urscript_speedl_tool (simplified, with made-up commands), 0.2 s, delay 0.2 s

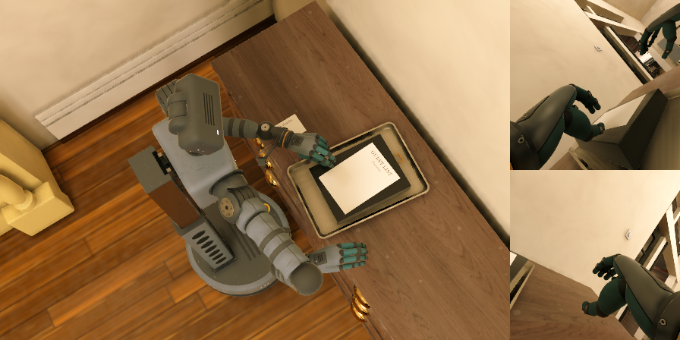R 74 1825 370, 78 62 12, 61 -79 10, 62, tips 14 9 124, 21 85 125, 4 86 126, -12 86 121, -27 87 110. L 7 1880 670, 75 55 -36, -50 83 24, 26, tips 15 -26 125, 23 -67 125, 6 -67 125, -10 -40 66, -21 -39 59. Camera 1963, -11 94 33, 99 12 0

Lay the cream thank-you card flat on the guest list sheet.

right: speedl(in_tool([0.000, 0.000, 0.000, 0.00, 0.00, 0.00]), a=5)
right: rq_move(90)
right: set_thumb([0.000, 0.000, 0.000])
right: set_index([0.000, 0.000, 0.000])
right: set_middle([0.000, 0.000, 0.000])
right: set_ring([0.000, 0.000, 0.000])
right: set_little([0.000, 0.000, 0.000])
left: speedl(in_tool([0.001, -0.023, -0.163, 0.00, 0.00, 0.00]), a=5)
left: rq_move(187)
left: set_thumb([0.000, 0.000, 0.000])
left: set_index([0.000, 0.000, 0.000])
left: set_middle([0.000, 0.000, 0.000])
left: set_ring([0.000, 0.000, 0.000])
left: set_little([0.000, 0.000, 0.000])
